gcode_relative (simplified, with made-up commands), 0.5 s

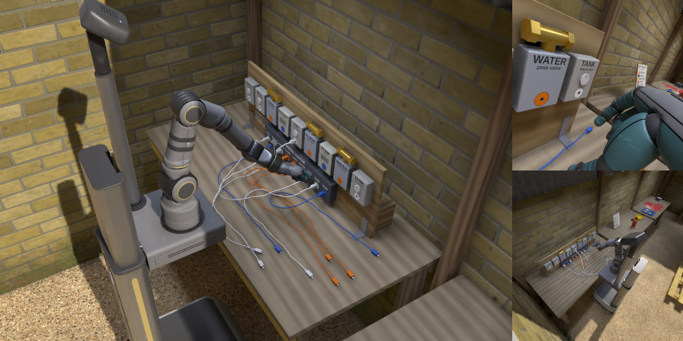R 483 -104 209, 54 -7 -84, 34 -89 29, 34, tips 12 7 105, 13 71 105, 5 36 63. Base. Camera -302 -1164 1318, 38 68 -63, 87 -50 -1

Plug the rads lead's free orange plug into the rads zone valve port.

G91 G1 X-18.0 Y-64.1 Z-22.6 A-11.3 B13.7 C8.0 S34.0
